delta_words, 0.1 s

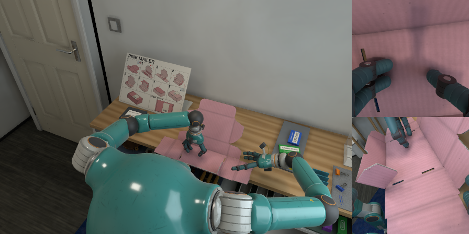R 286 1006 851, -81 46 36, 53 32 79, 126, tips 0 -75 146, 12 74 146, -12 74 147. L 81 1051 956, 2 100 7, 82 2 -58, 42, tips 0 28 144, 12 -29 147, -12 -32 146. Base. Camera 1890, -1 65 76, 100 1 0

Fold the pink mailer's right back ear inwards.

R right 3 down 9 away 23 tipaway 0t500500500i500501500m500500500 L left 2 down 11 tipaway 0 open 1t500502501i500500500m500502501 B500500500
